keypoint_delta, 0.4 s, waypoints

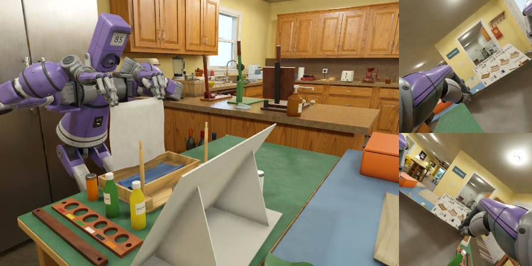R -282 128 853, 43 84 -33, 66 -55 -51, 0, tips 14 41 126, 25 49 125, 7 51 127, -10 43 56. L -153 128 1018, 43 84 -34, -66 55 51, 0, tips 15 -41 126, 24 -50 125, 8 -49 127, -10 -43 56. Base. Camera 424, 0 26 97, 100 -1 0

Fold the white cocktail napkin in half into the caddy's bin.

R497515502498501502498502502t502517494i497492497m498490495r500499500 L497516503498500501498501501t501483494i498508497m498509495r500501500 B500500500
